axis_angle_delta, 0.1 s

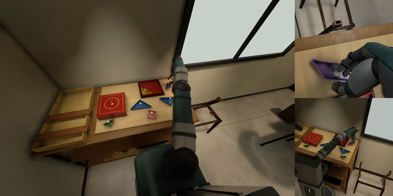R 739 -239 98, 50 34 -80, -66 -45 -60, 23, tips 15 28 125, 24 66 126, 6 66 125. Base. Camera 17 156 731, 64 -14 -75, -22 -98 0

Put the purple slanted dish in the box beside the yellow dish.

position: 0.0 0.0 0.0; rotation: 0.41 0.49 -0.77 0.1; gripper: 2.4; thumb: -0.1 0.0 0.0; index: 0.0 0.0 0.0; middle: 0.0 0.1 0.0
base: 0.0 0.0 0.0
